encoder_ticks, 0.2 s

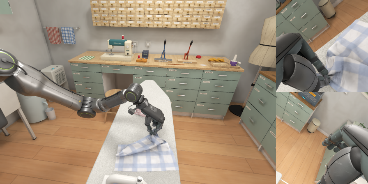R joints 121 7 36 13 -115 27, 709 44 1567, 0 0 -100, 100 0 0, 114, tips 18 -13 147, 25 124 148, 5 125 149, -15 125 145, -33 123 122. L joints 27 31 99 30 -86 9, 701 388 922, 0 0 -100, -100 8 0, 0, tips 18 -42 148, 20 -58 149, 7 -53 75, -12 -51 67, -26 -49 61. Torso joints 772. Camera 686 -169 1469, -11 87 -48, 99 14 1
3423,2124,2455,2200,737,2355,114,18,-13,147,25,124,148,5,125,149,-15,125,145,-33,123,122,2361,2399,3173,2385,1064,2145,0,18,-42,148,20,-58,149,7,-53,75,-12,-51,67,-26,-49,61,772

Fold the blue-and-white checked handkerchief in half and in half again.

3423,2124,2456,2200,736,2355,114,18,-13,147,25,124,148,5,125,149,-15,125,145,-33,123,122,2376,2398,3156,2399,1065,2122,0,19,-56,144,23,-45,143,7,-53,76,-13,-51,67,-25,-49,61,772
